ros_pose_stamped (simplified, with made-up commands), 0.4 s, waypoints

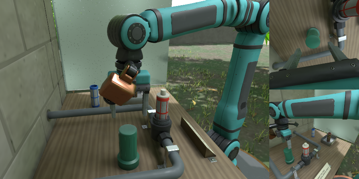R 566 83 187, 0 2 -100, -97 26 0, 79. Camera 718 520 452, -33 -86 -38, -93 36 0
pose: {position: {x: 0.5662, y: 0.0834, z: 0.1875}, orientation: {x: -0.609, y: 0.793, z: 0.007, w: 0.008}}
gripper: {position: 0.0793}

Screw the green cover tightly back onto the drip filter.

pose: {position: {x: 0.5719, y: 0.0852, z: 0.1670}, orientation: {x: -0.639, y: 0.769, z: 0.000, w: 0.002}}
